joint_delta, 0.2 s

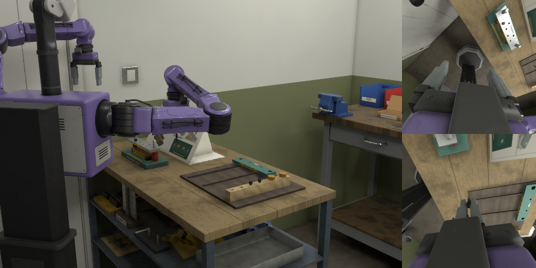R joints 78 72 119 119 -33 -136 51, 424 -301 185, -1 0 -100, 73 -68 0, 11. L joints 151 20 54 86 1 -110 83, 461 90 361, 0 0 -100, 0 -100 0, 94. Torso joints 750. Base. Camera -1211 -800 621, 94 23 -26, 23 -97 -1

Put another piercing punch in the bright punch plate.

R543326449401466488576489 L500501500501500501500500 B500500500
